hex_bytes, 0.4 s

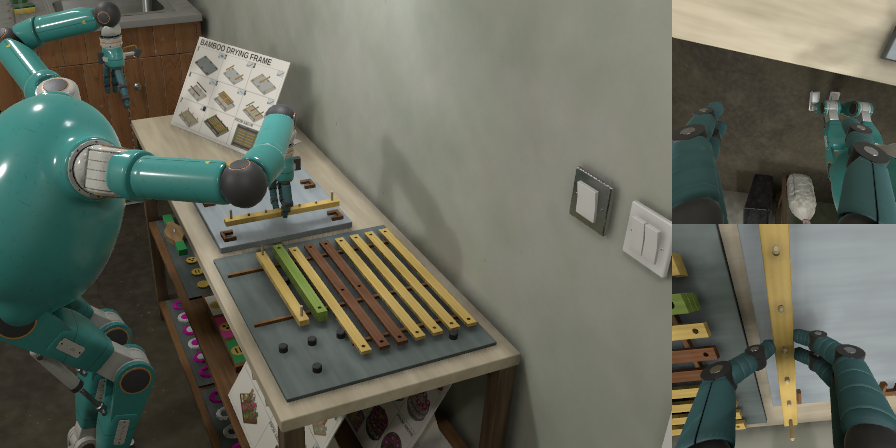R -130 885 1682, -1 100 3, -35 -3 94, 16, tips 0 -17 144, 12 16 146, -12 17 146. L -631 767 2163, 0 100 0, 51 0 -86, 126, tips 0 75 145, 12 -74 147, -12 -74 147. Base. Camera 958, 0 48 88, 100 0 0

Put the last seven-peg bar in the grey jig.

7F38058A98058057D0FE7800800800800800800800800800800800800800800800000800800800800800800800800800800800800
